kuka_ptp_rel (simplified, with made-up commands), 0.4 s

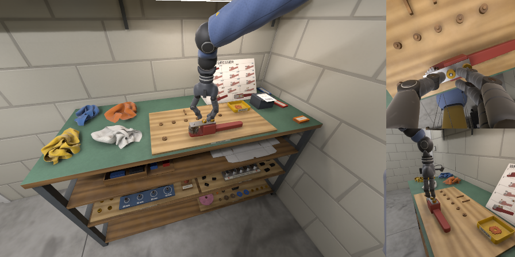R joints 138 21 -140 106 -50 34 -86, 760 -145 118, 1 0 -100, -27 -96 0, 22, tips 0 -23 177, 15 21 178, -15 22 178. Torso joints 522. Camera 142 -15 512, 79 -9 -60, -12 -99 0

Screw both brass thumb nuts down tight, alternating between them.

PTP_REL {A1 2.57, A2 -3.39, A3 -5.32, A4 0.66, A5 6.67, A6 1.54, A7 -40.45}
SET_torso({t1 -1.0})
